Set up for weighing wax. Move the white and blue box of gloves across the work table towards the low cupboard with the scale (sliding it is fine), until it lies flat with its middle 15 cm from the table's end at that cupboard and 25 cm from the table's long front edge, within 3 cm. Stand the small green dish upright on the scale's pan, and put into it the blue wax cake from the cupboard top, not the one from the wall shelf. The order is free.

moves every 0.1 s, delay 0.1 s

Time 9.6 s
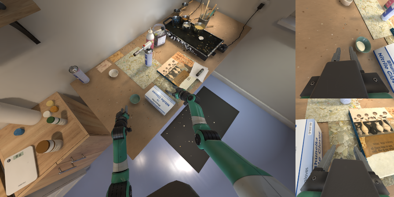C569 R543684339461566565586500552060e566622242 L455677296489568572582464546028e470626191

hold
hold
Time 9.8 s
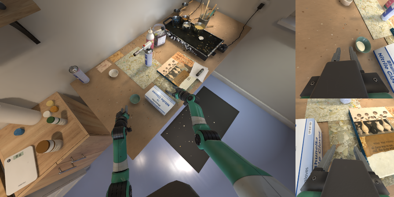C569 R543685339461566565586500551060e566622242 L455677296489568573582464546028e470626191

hold
hold
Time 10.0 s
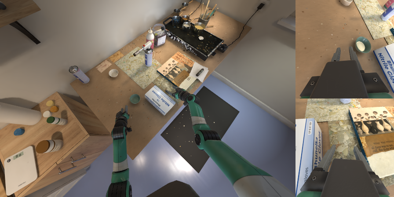C569 R543685339461566565586500551060e566622242 L455677296489568573582464546028e470626191

hold
L499500500
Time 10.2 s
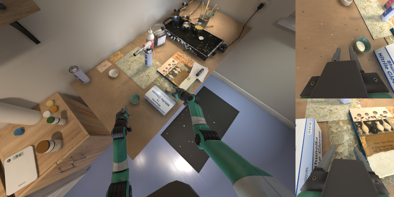C569 R543685339461566565586500551060e566622242 L455677296489568573582464546028e470626191

hold
hold
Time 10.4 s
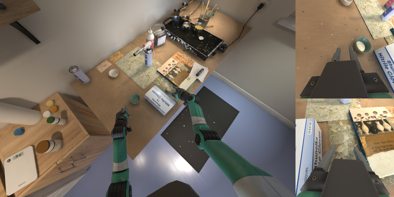C569 R543685339461566565586500551060e566622242 L455677296489568573582464546028e470626191

hold
L506500510500502500500
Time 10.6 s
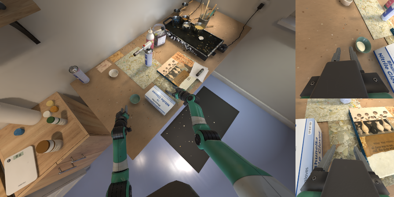C569 R543685339461566565586500551060e566622242 L455677296489568572582464546028e470626192

L513500520500503500500
L520500529500505500500
